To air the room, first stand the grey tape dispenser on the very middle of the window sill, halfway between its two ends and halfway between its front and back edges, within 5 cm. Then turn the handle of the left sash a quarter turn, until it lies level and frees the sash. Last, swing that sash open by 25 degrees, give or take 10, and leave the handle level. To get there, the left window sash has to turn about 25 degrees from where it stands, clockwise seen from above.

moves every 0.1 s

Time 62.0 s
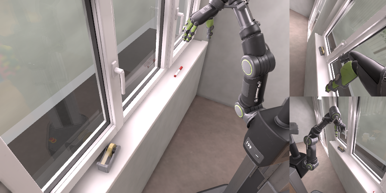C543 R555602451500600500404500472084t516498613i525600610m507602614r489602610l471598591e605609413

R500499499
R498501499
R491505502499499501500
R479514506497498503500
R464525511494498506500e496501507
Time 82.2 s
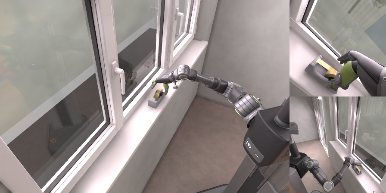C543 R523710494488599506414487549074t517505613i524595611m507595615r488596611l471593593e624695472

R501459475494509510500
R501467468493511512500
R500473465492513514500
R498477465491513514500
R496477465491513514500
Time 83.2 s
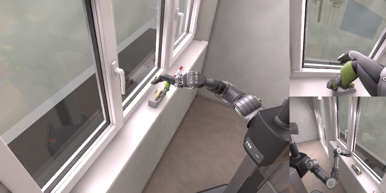C543 R517683463445584494453475584074t517505613i524595611m507595615r488596611l471593593e616695473

R485471468490514513500
R483470469490514512500
R482470470490513512500e468452504
R484471472491512511500
R486475474492511509500
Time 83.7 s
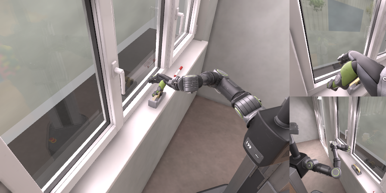C543 R509670450430571496476481595074t517505613i524595611m507595615r488596611l471593593e600676475

R489479479494509507500
R491484484495507506500
R495491491
hold
hold
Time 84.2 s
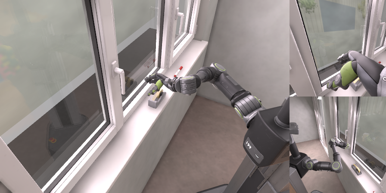C543 R505663444424565499487486598074t517505613i524595611m507595615r488596611l471593593e593664473

R501499499
hold
R498495494499502502500t500506500i500495501m500496500r500495500l501498501
R494487487496506505500
R489478478494510508500m500496500r500495500
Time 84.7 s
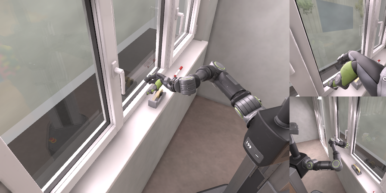C543 R503660442421562500492489599066t517509613i524590612m507592615r488591611l472592594e591661471

R486471471493512510500t500505500m500496500r500496500l500497501
R485468467492514511500t500505500m500496500r500495500l500496502
R485466466492515511500i500503500m500496500r500495500l500497501
R485466466492514511500t500504500i500504499m500495500r500495500
R484469466492514511500t500504500r500495500l500498501e480468454
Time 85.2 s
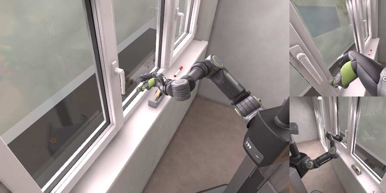C543 R496646428414549512514501599059t517514613i525592612m506587615r488585611l472587596e579641455

R480478473493511510500m500495500r500495500l500500501e486472456
R473490484496508508500t500503500m500495500r500495500e489481463
R470501495498504504500t499503500m500495500r500495500l500496501e490493474
R471508503t499503500m500495500r500495500l500495502
R475510505t500503500m500495500r500495500l500495501
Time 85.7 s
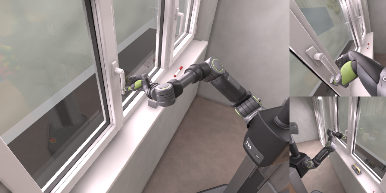C543 R481642422411541520526511596049t516519613i524591612m506579615r488577611l472582598e572634438

R479510505t500504500m500494500r500495500l500495501
R486507502m500494500r500495500l500497501
R494503501t500504500m500494500r500495500l500501500
R500500500t500504500m500494500r500495500l500499500
R502499500500500501500t500504500m500494500r500495500l500496501
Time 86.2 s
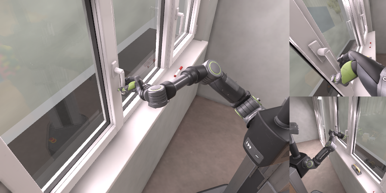C543 R476645423411541519526510596040t516524613i524591612m506570615r488570611l472578598e570635436

Rt500504500m500494500r500495500l500495501
Rt500504500m500494499r500494500l500494501
R501499499t500504500m500499499r500494500
Rt500504500r500499500l500495500
Rt500504500l500495500
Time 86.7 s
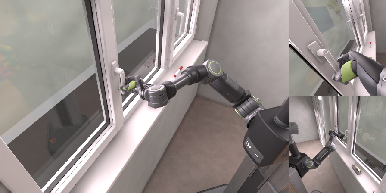C543 R476645424411541519526511596033t516530613i524591612m506567614r488565612l472570599e570635436

Rt500504500
Rt500504500l500499500
Rt500504500
Rt500504500m500500501
Rt500504500m500500501
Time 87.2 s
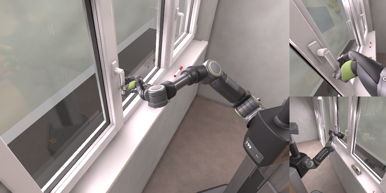C543 R476645424411541519526511596029t516535613i524591612m506568614r488566612l472568599e570635436

Rt500505500m500499500
Rt500505500m500500499
R502499498t501507498i500496501m500496499r500506499l500507500
Rt502519492i500489502m500492498
Rt504529484i500483501m499489496
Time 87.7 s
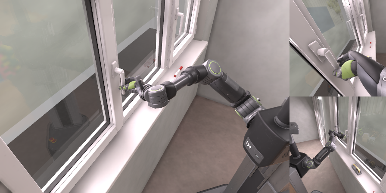C543 R476645423411541519526511596021t516540613i524585613m507569615r488571611l472574599e570635436

Rt505530483i500484501m499487496
Rt505529484i500488500m499484495r500497500l500499500
Rm499481494l500497500
R503498500495500503500t505527486i500495499m499479493l500496500
R501498497490500505500r500495499
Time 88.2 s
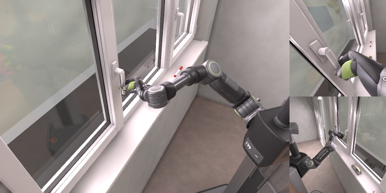C543 R476645422410540518525514596010t515543612i524569613m506570616r488572611l472571599e570635436

R499498493485500508500
R496498489482500509500
R494498485481500510500t508528485r500494499
R492497481481499511500
R491496479481499511500t510527486r499493499
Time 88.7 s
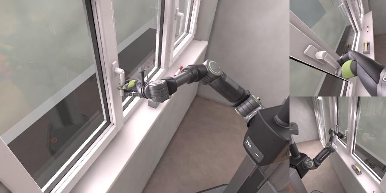C543 R474644420405530510523542588009t513545612i524568613m507572617r489578611l472570599e569636436

R491495479480498512500
R492493481480498512500
R493492482480498512500m499475490
R494491483480499511500
R494490483479499512500t510525486i499498500m497473490r499492500
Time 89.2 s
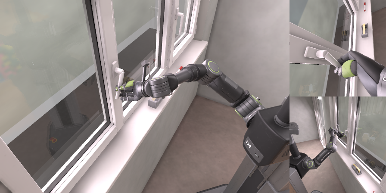C543 R471641415401516503513569571007t514548611i525569613m511572617r489582611l472570599e569637437

R495488484479499512500t510525487l500498500
R495487484479499512500
R497487482480499512500
R499486481480498512500t509524487m503476491r500490500
R499486482479498512500m503477492
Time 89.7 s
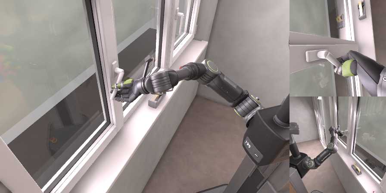C543 R468637411400499501499588547005t517549611i524569613m504572617r488583611l472568599e570639440

R500485484478498511500t508523488m503475491
R500484486479498511500
R501482486479498512500t506521489r499490500
R502481488479499512500
R502480488479499512500
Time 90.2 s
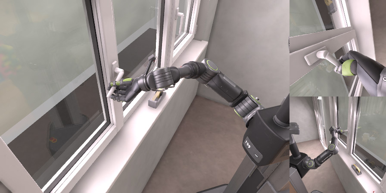C543 R467632409401485503486597521004t518550611i524570613m511570616r490586611l472568599e570640443

R503480490479498512500
R503480491480498512500
R504481492481499511500
R503482493484499510500
R503484495486499509500t506519490i500497500
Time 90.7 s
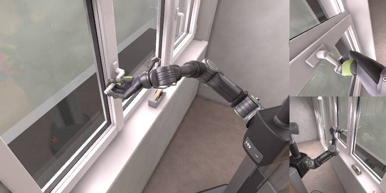C543 R467626408405471510470595493003t518550611i524570613m511570616r490586611l472568599e571642447

R503485495489498507500
R503487495493499505500
R503489495496499504500
hold
Rt506518490m494476491r498489500
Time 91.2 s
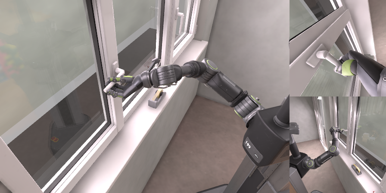C543 R467625408406468512467593487004t518550611i525571614m511570616r490586611l472568599e572643448

hold
R506492493499499502500
R510494488501499500500t507518491i500496500m502478492r499489500l503503500
R517496482503500499500
R524498477504501498500
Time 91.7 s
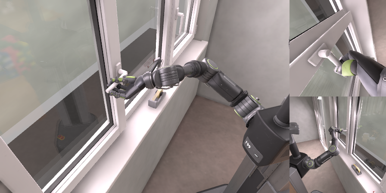C543 R470625406406469512468594492003t518549611i525570614m507568616r489582611l471569599e572642448

R530499473503502499500t505517491m499478491l502500500
R534499470501503499500r499491499
R535499467500503500500
R535499466499503500500r500491499
R534499466499503501500t504518492r500490499e497493487
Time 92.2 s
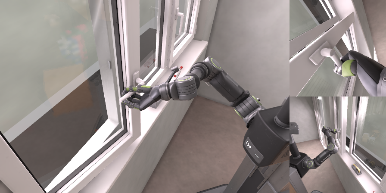C543 R485625392406471517470595497000t518549611i525566613m506564615r489580611l473569599e572637444

R532498466498503501500
R529498468498503501500
R526498471499503501500t505520491r499489499
R522499474499502501500
R519499478499502502500t506520490i499501500m499484493r500490499
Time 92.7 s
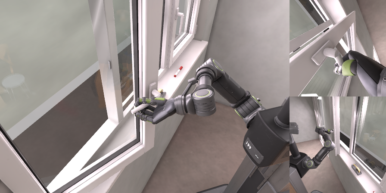C543 R497625378407471523470595499001t516547612i525565613m506563614r489580611l473569599e571633434

R516499482498501502500
R513499486
R509499491
R506499496499499502500
hold
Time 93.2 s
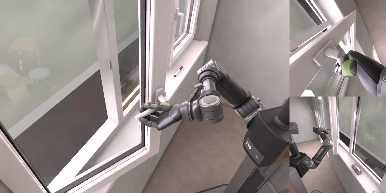C543 R500625373407471525470595500000t516549611i524564613m504562614r489579611l473569599e571631429

Rt506517492m501485494r499490499
hold
Rt504513494m501489495r499493499
Rt501505498i500501500m501496499r500497500
Rt500500499m500501500r501501500
Rt500499500i500502500r501502500l500502500
Rt501499500i500504501m499502500r500502500l500503500
Rt501498499i500505501m499502500r500502500l500503500
